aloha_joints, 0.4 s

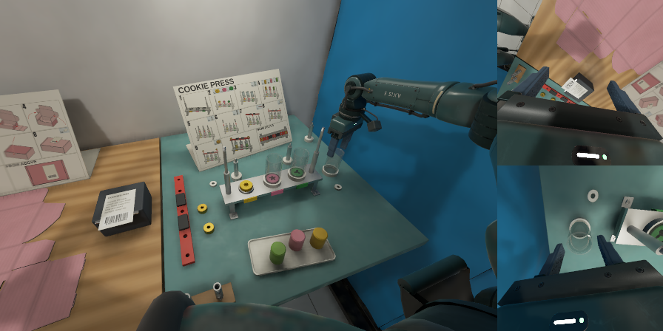R joints 98 57 -113 62 -79 78 -15, 528 -486 105, 0 0 -100, -31 95 0, 63. L joints 119 63 -100 99 -74 104 -24, 431 340 295, 0 0 -100, 88 48 0, 110. Torso joints 376. Base. Head -19 41. Camera 109 -27 512, 71 -24 -66, -33 -95 0
[2.080, 1.107, -1.737, 1.732, -1.295, 1.820, -0.426, 1.00, 1.715, 1.002, -1.964, 1.086, -1.375, 1.366, -0.267, 0.57, 0.376, 0.000, 0.000, 0.000, -0.332, 0.721]

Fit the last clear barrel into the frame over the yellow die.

[2.080, 1.107, -1.737, 1.732, -1.295, 1.820, -0.426, 1.00, 1.700, 1.000, -1.964, 1.083, -1.375, 1.351, -0.268, 0.57, 0.376, 0.000, 0.000, 0.000, -0.334, 0.721]
